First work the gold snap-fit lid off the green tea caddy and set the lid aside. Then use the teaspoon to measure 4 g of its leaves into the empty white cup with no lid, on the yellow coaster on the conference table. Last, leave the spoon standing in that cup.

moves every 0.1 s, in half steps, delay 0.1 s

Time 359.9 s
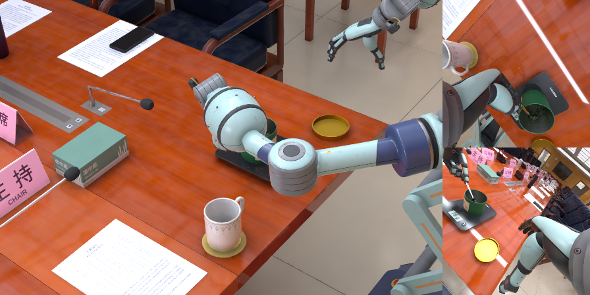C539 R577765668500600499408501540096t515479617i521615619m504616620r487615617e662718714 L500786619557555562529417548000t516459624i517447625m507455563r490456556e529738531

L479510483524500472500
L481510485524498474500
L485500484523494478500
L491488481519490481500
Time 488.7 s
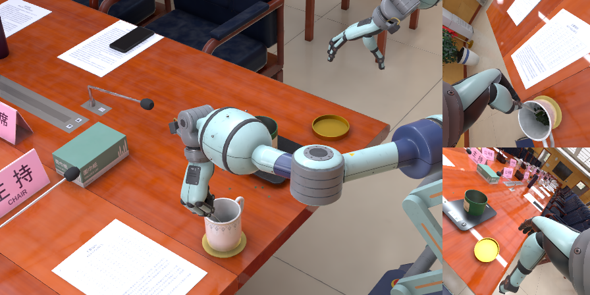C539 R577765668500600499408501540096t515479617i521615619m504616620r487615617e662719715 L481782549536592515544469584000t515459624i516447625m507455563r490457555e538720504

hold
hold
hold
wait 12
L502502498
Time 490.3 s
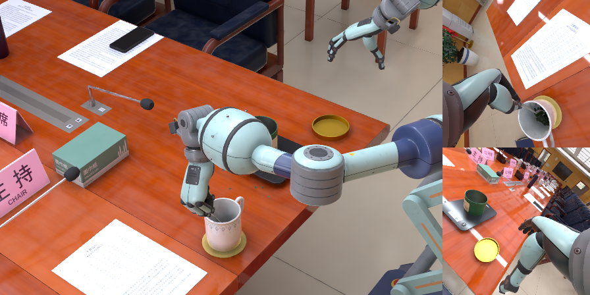C539 R577765668500600499408501540096t515479617i521615619m504616620r487615617e662719715 L481782549536592515544469584000t515459624i516447625m507455563r490457555e538720504

L501504496t502491497i502509496
Lt501497499i501503499
Lt500501500i500499500
hold
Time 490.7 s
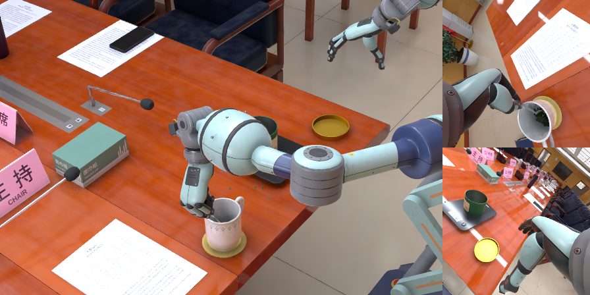C539 R577765668500600499408501540096t515479617i521615619m504616620r487615617e662719715 L481783549536592515544469584000t516460624i517446625m507455563r490457555e538721504

Lt500501500
Lt500501500i500499500
Lt500503500i499497500
Lt500507500i499492500m500501503r500501503
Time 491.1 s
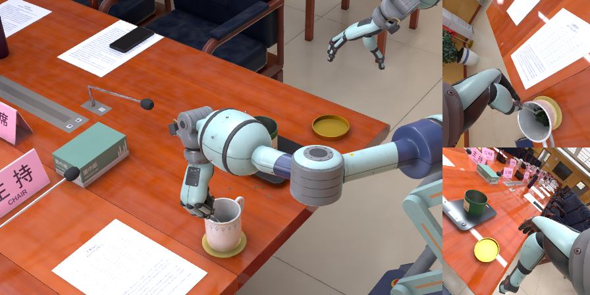C539 R577765668500600499408501540096t515479617i521615619m504616620r487615617e662719715 L481783549536592515544469584000t515462625i516445625m507455563r490457555e538721504

Lt500510500i499490500m500500504r500501505
Lm499501508r500501506
Lr500501506
Lt500502500m500499504r500501505
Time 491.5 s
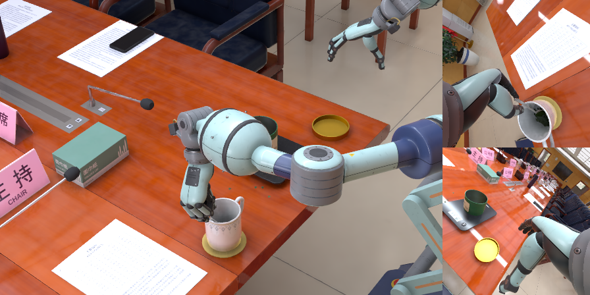C539 R577765668500600499408501540096t515479617i521615619m504616620r487615617e662719715 L481783549536592515544469584009t515470625i516436625m507456567r490458560e538721504

Lt500501500m500500502r500501504
Lm500500502
L504496497m500501503
L499478492m500500502
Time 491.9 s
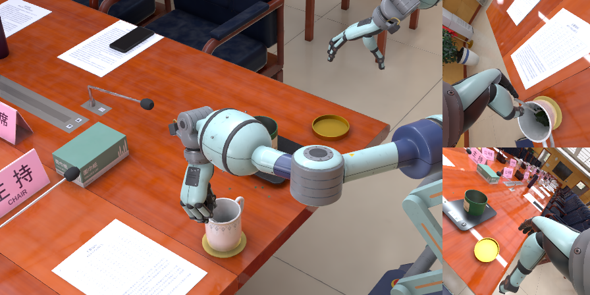C539 R577765668500600499408501540096t515479617i521615619m504616620r487615617e662719715 L481783549536592515544469584012t515472624i516434625m506456571r490459565e538721504

L494458485m500500502e490482526
L493446483e492474526
L493436483e488480528
L491424481e489478530
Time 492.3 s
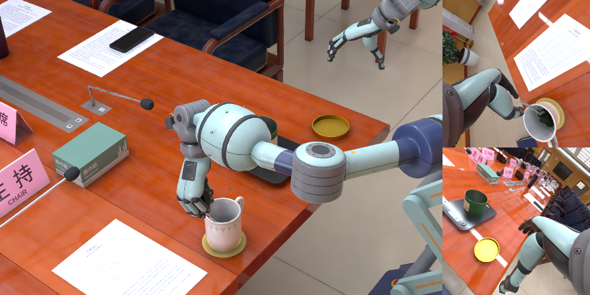C539 R577765668500600499408501540096t515479617i521615619m504616620r487615617e662719715 L479775546536592515543469584012t515472624i516434625m506457574r490460566e538718503

L491414479e489470534
L491414483
L494428485
L498458490
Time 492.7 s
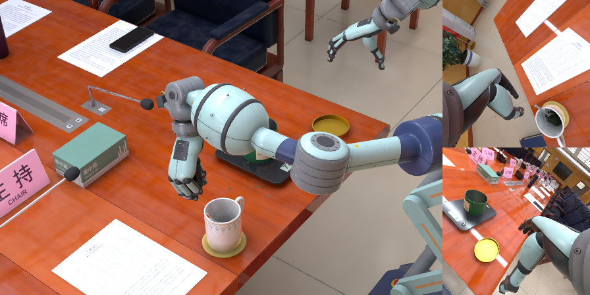C539 R577765668501600499408501540096t515479617i521615619m504616620r487615617e662719715 L477760543536592515543469584012t515472624i516434625m506457574r490460566e539713504

hold
hold
L504500497
hold
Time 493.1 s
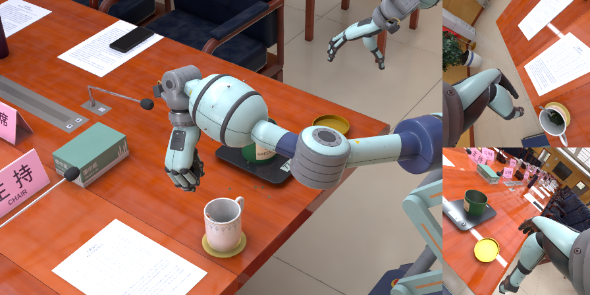C539 R577765668500600499408501540096t515479617i521615619m504616620r487615617e662719715 L476752542536592515544469584012t515472624i516434625m506457574r490460566e539711505

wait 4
L506498497
hold
hold
hold
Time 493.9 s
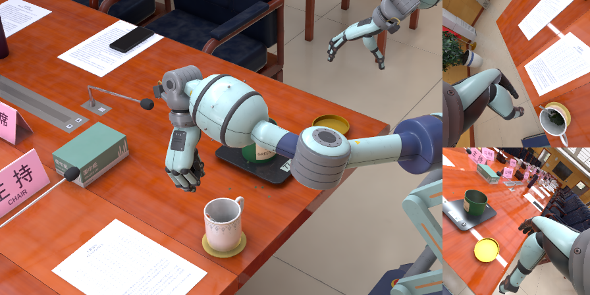C539 R577765668500600499408501540096t515479617i521615619m504616620r487615617e662719715 L476752541536592515544469584012t515472624i516434625m506457574r490460566e539711505

hold
hold
hold
hold
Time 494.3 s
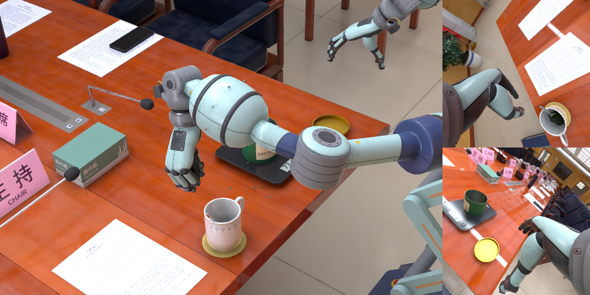C539 R577765668500600499408501540096t515479617i521615619m504616620r487615617e662719715 L476752541536592515544469584012t515472624i516434625m506457574r490460566e539711505

hold
hold
hold
hold
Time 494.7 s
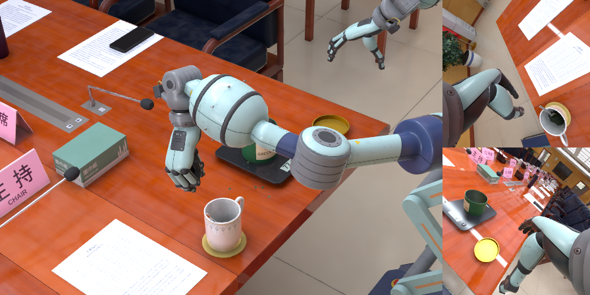C539 R577765668500600499408501540096t515479617i521615619m504616620r487615617e662719715 L476752541536592515544469584012t515472624i516434625m506457574r490460566e539711505

done
